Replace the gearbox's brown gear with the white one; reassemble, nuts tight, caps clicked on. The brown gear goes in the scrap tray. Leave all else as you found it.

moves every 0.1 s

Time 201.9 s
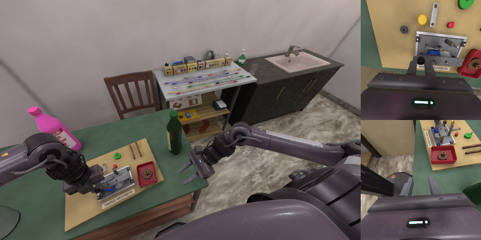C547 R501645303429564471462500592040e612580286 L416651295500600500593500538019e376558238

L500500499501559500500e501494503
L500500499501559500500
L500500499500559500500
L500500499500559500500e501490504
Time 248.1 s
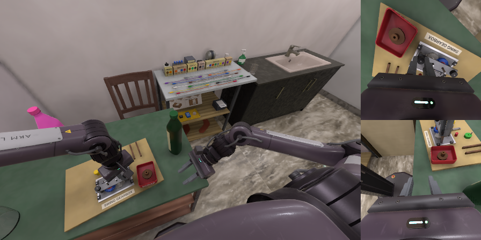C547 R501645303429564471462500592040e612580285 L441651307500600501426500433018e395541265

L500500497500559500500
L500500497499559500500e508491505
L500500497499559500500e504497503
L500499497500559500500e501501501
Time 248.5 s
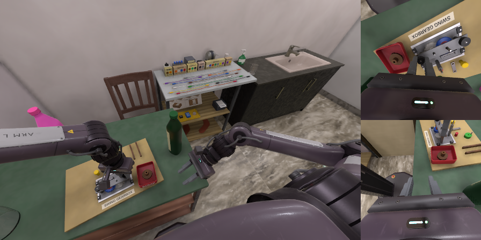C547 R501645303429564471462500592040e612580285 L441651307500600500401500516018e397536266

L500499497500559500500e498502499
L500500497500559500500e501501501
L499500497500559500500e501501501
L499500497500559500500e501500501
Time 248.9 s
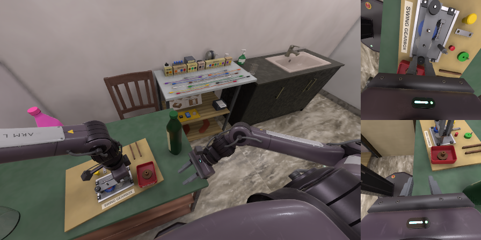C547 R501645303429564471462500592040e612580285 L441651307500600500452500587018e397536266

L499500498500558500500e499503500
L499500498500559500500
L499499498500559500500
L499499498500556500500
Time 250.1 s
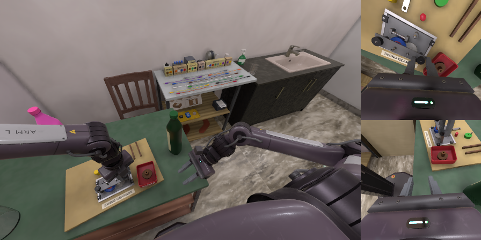C547 R501645303429564471462500592040e612580285 L441651307500600500566500575027e402531268

hold
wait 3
L500499499500475500500
L500499499500450500500
L499500499500442500500
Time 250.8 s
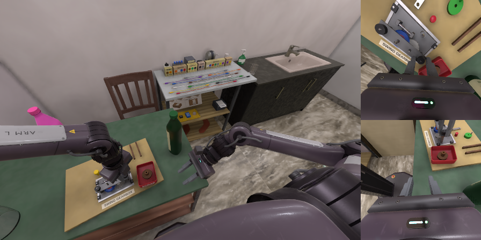C547 R501645303429564471462500592040e612580285 L441651307500600500534500594027e399534267

L499500498500441499500
L500499499501441500500
L500499499500441500500
L500499499500441500500e495513498
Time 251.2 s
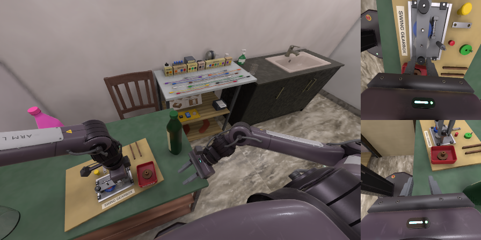C547 R501645303429564471462500592040e612580285 L441651307500600500448500585027e394541265

L500500499500441500500
L500500499500441500500
L499500498500441500500
L499499499500442500500
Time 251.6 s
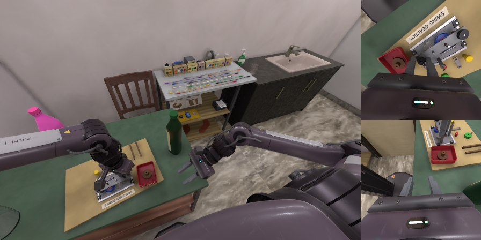C547 R501645303429564471462500592040e612580285 L441651307500600500401500512027e392548263

L500499499500441500500e496513497
L500500499500441500500
L500500498500441500500e497512497
L499499499500441500500
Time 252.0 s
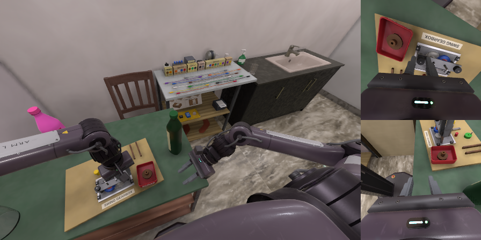C547 R501645303429564471462500592040e612580285 L441651307500600500429500430027e390553262

L500499499500441500500
L500500499500441500500e501503501
L500500499500441500500e502499502
L500499499500441500500e500499500
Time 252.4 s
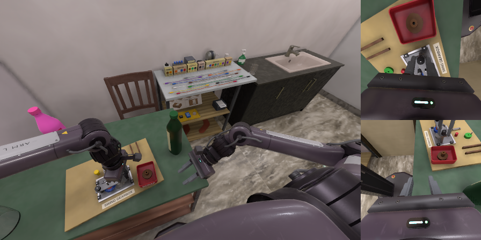C547 R501646303429564471462500592040e612580285 L441652307500600500511500401027e390556261

L500500498500441500500e501500501
L499499499500441500500e501502501
L499499499500442500500e501497502
L499500499500441500500
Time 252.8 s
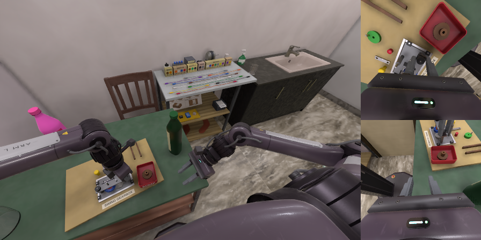C547 R501645303429564471462500592040e612580286 L441651307500600500584500446027e390555261

L500499499500441499500e500500500
L500499498500441499500e501498501
L500500499500444500500
L500500499500459500500
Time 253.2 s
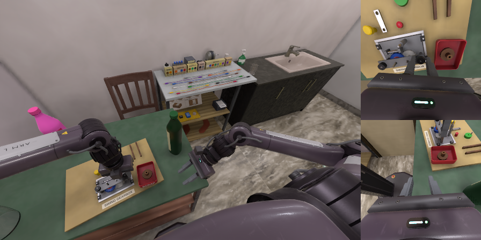C547 R501645303429564471462500592040e612580286 L441652307500600500595500531027e390557261

L499499499500475500482
L499499499500488500500
hold
hold
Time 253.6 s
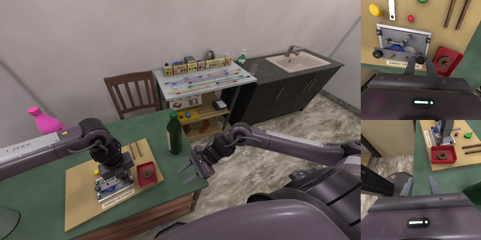C547 R501645303429564471462500592040e612580285 L441651307500600500585500552027e389558261

hold
hold
hold
hold
L500500499500525500500e502493503
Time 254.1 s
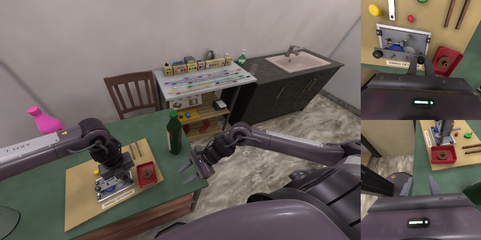C547 R501645303429564471462500592040e612580285 L441651307500600500586500552018e389558261

L500500499500550500500
L500500499500558500500
L500500499500559500500e504487505
L500500499501559500500
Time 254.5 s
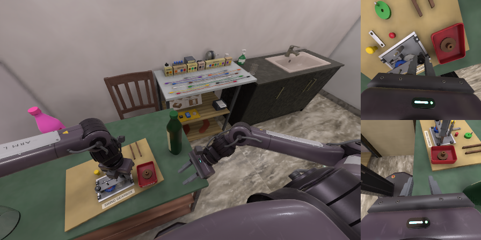C547 R501645303429564471462500592040e612580286 L441651307500600500596500473018e390553262

L500500499501559500500
L500500499500559500500e504487504
L500500498500559500500
L501500498500559500500
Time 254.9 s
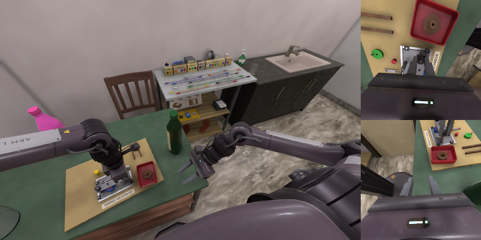C547 R501645303429564471462500592040e612580286 L441651307500600500539500408018e392547264

L501500498500559500500e505485504
L501500498500559500500
L501500498500560500500
L501500498500559500500e509485505
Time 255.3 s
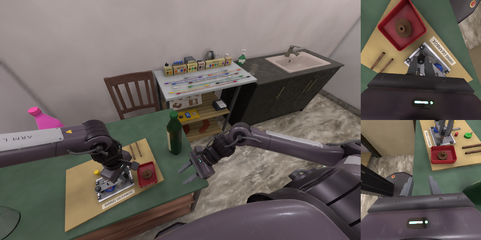C547 R501646303429564471462500592040e612580285 L441652307500600500452500412018e395542265

L501500498500559500500
L501500498500559500500e505493503
L500500497500559500500
L500500497500559500500e501500501
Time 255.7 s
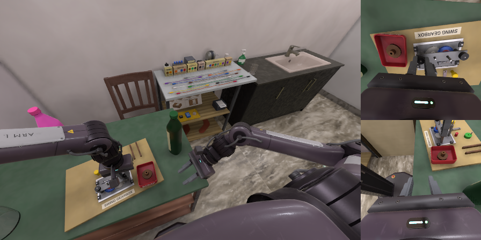C547 R501645303429564471462500592040e612580285 L441652307500600500402500483018e398536266

L500500497500559500500e498502499
L500500497500559500500e500501500
L500500498500559500500e501501501
L500500498500559500500e501500501
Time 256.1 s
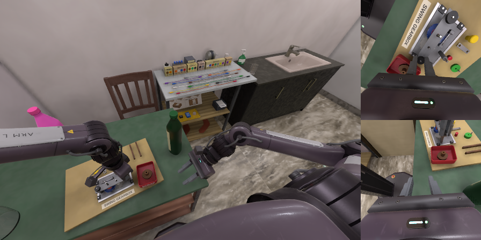C547 R501645303429564471462500592040e612580285 L441651307500600500425499566018e397536266

L500500498500559500500e499502500
L500500498500559500500e501500501
L499500498500559500500e501501501
L499500498500559500500
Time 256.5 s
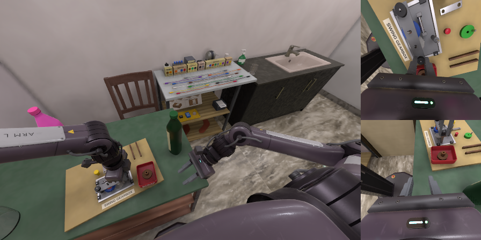C547 R501645303429564471462500592040e612580285 L441651307500600500505500600018e398536266

L499500498500556500500
L500500498500542500500
L500500498500525500510
L500500498500511500509
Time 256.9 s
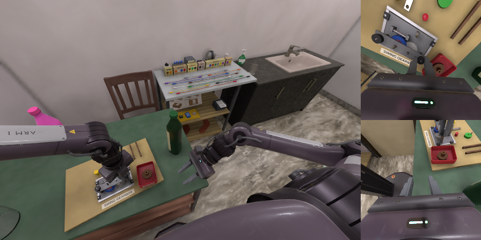C547 R501645303429564471462500592040e612580285 L441652307500600500563500577018e400532268

hold
hold
L500500498500500500500
L499499500
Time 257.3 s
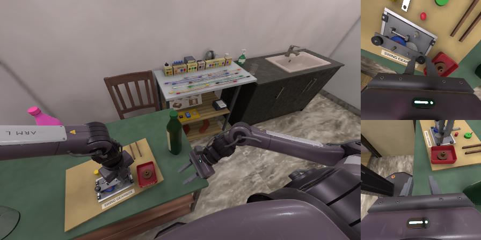C547 R501645303429564471462500592040e612580285 L441652307500600500566500575027e401532268

L499499500
hold
hold
L500499499501475500500
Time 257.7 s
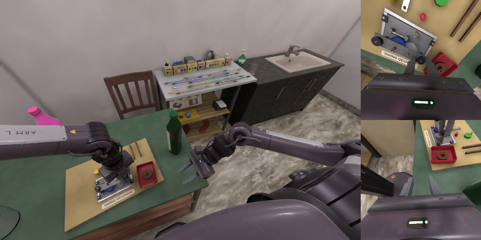C547 R501645303429564471462500592040e612580285 L441652307500600500562500579027e401532268

L500499499501450500500
L499500498500442499500
L499500499500441499500
L500500499500441500500
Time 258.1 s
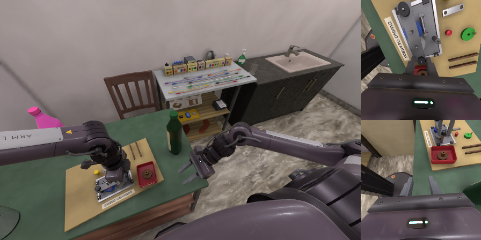C547 R501645303429564471462500592040e612580285 L441652307500600500479500598027e396539266

L500499499500441500500
L500499499500441500500
L499500499500441500500e496513498
L499500499500441500500
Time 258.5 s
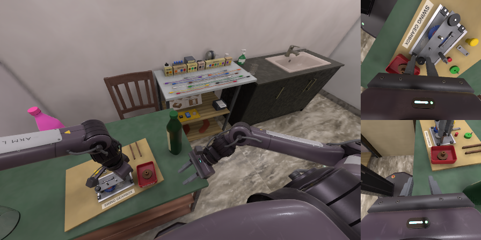C547 R501645303429564471462500592040e612580285 L441652307500600500410500544027e393546264

L500499499500441500500
L500499498500441500500
L500500499500441500500e496513498
L500500499500441500500
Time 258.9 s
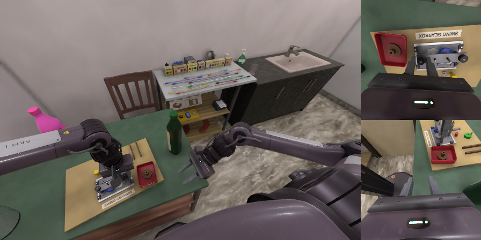C547 R501645303429564471462500592040e612580285 L441652307500600500410500457027e391552262

L500499499500441500500
L499500499500441500500e498512497
L499500499500441500500e500502500
L500500498500441500500e500500500
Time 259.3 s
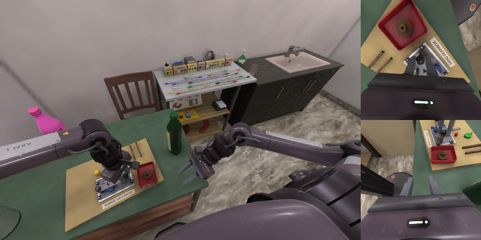C547 R501646303429564471462500592040e612580285 L441652307500600500477500403027e390556261

L501499499500442500500e500503500
L500499499500441500500e501499501
L499499499500441500500e500501500
L499499499500441500500e501497502
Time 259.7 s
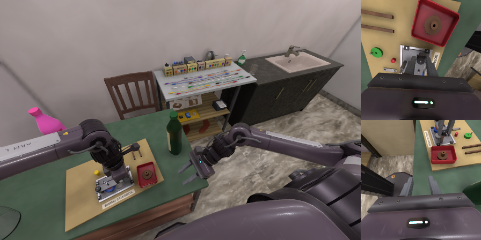C547 R501646303429564471462500592040e612580285 L441652307500600500562500421027e390556261

L500500498500441500500
L500499499500441500500e501502501
L499500499500441500500e501498501
L500500499500442500500
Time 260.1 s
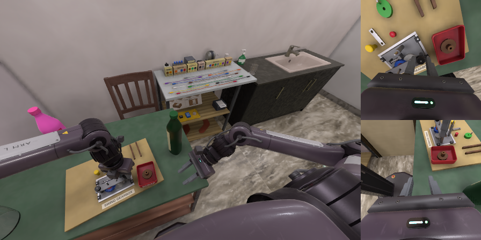C547 R501645303429564471462500592040e612580285 L441652307500600500600500499027e390556261

L500500498500444500500e499510498
L499499499500458500500
L499499499501475500482
L500500499501489500500
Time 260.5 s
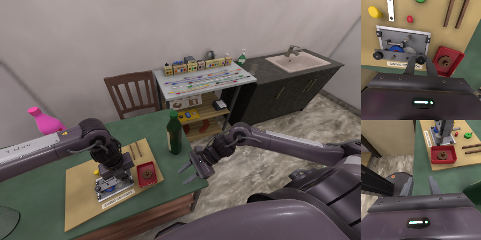C547 R501645303429564471462500592040e612580285 L441652307500600500586500551027e389559260

L500500498500497499500
L500499499
hold
hold
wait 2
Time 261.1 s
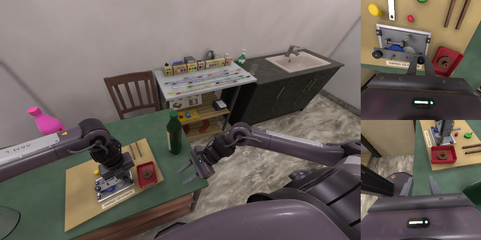C547 R501645303429564471462500592040e612580285 L441652307500600500586500552019e389559260

L500499499500524500500
L500499499500547500500e502488504
L500499499500554500500
L500499499500555500500
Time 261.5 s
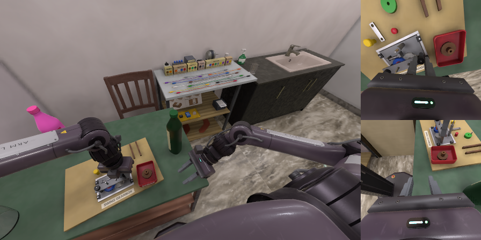C547 R501644303429564471462500592040e612579286 L441650307500600500599500488019e390554261

L500499499500556500500e503489504
L500499498500556500500
L500499498500556500500e505487505
L500499498500555500500
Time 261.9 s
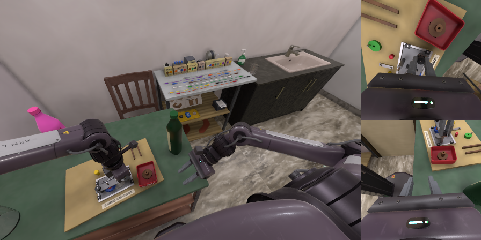C547 R501645303429564471462500592040e612581285 L441652307500600500557500418019e391551262

L500499498500555500500
L500499498500556500500e505487504
L500499498500556500500
L500499498500555500500
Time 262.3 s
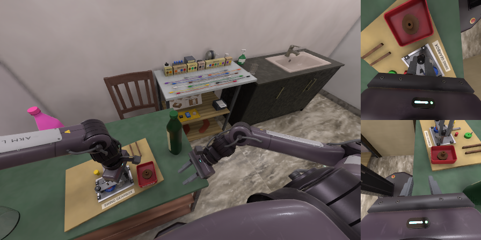C547 R501645303429564471462500592040e612580285 L441651307500600500476500403019e393545264

L500499498501555500500e508485505
L500499498501556500500
L500499497500556500500
L500499497500555500500
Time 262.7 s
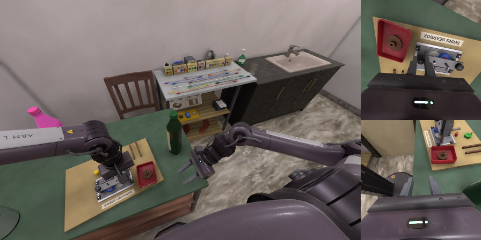C547 R501645303429564471462500592040e612580285 L441652307500600500412500453019e396539266

L500499497500556500500e504493502
L500499497500556500500
L500499497500555500500e501501501
L500499497500555500500e499503500
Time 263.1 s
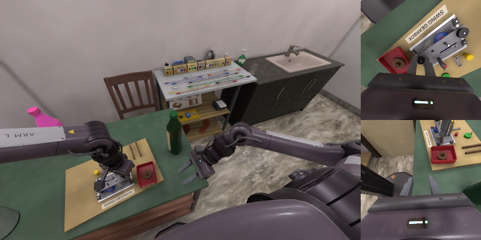C547 R501645303429564471462500592040e612580285 L441652307499600500406499535019e398536266

L499499497500555499500e500502500
L499499497500556499500e497502498
L499500497500556500500e501501501
L500500498500555500500e502501502
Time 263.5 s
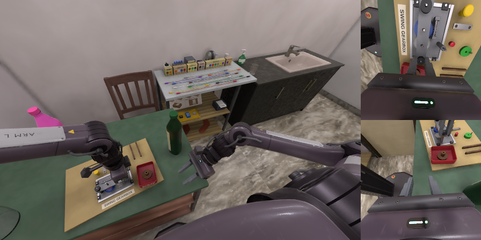C547 R501645303429564471462500592040e612580285 L441652307500600500463500593019e398536266

L499499498500556500500e500499500
L499499498500554500500e498503499
L499499498500541500500
L500499498500526500500
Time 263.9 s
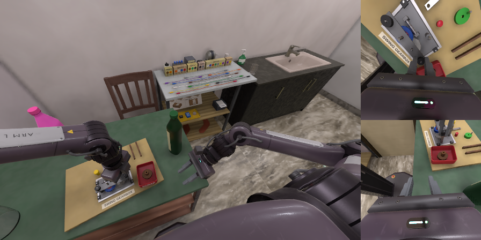C547 R501645303429564471462500592040e612580285 L441652307500600500529500596018e397536266

L501499498500513500500
hold
hold
L501499498500502500511
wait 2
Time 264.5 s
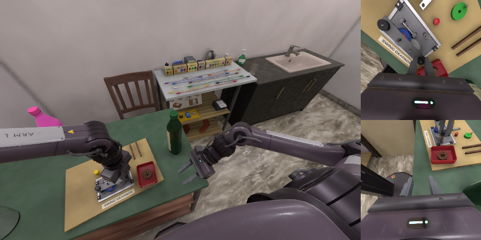C547 R501645303429564471462500592040e612580285 L441652307500600500534500594017e398536266

hold
hold
L499499499
L499499499
